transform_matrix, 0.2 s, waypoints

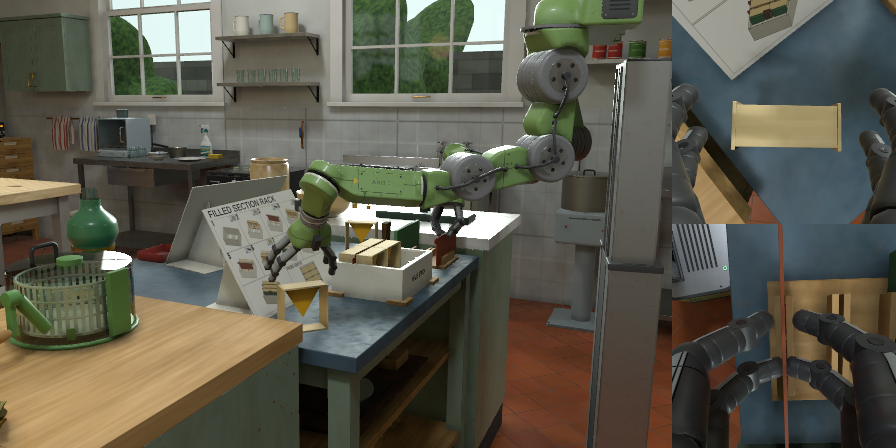R 379 -395 103, 5 34 -94, 99 -15 0, 13, tips 18 -15 147, 18 14 147, -18 7 140, -18 -7 139. L 602 318 147, 36 -41 -84, -75 -66 0, 125, tips 18 71 147, 18 -71 146, -18 -71 147, -18 71 146. Base. Camera 81 1676 520, 30 -94 -18, -95 -31 0
right matrix: 0.143 0.988 0.051 0.379 0.927 -0.152 0.343 -0.395 0.347 -0.002 -0.938 0.103; gripper: 0.013; thumb: 0.018 -0.015 0.147; index: 0.018 0.014 0.147; middle: -0.018 0.007 0.140; ring: -0.018 -0.007 0.139
left matrix: 0.551 -0.754 0.357 0.602 -0.632 -0.657 -0.411 0.318 0.545 0.001 -0.839 0.147; gripper: 0.125; thumb: 0.018 0.071 0.147; index: 0.018 -0.071 0.146; middle: -0.018 -0.071 0.147; ring: -0.018 0.071 0.146
base: 0.000 0.000 0.000

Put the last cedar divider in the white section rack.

right matrix: 0.146 0.988 0.056 0.379 0.928 -0.156 0.338 -0.395 0.342 0.003 -0.940 0.163; middle: -0.018 -0.009 0.131; ring: -0.018 0.008 0.131
left matrix: 0.553 -0.752 0.359 0.602 -0.632 -0.659 -0.408 0.318 0.543 -0.002 -0.839 0.147; gripper: 0.126
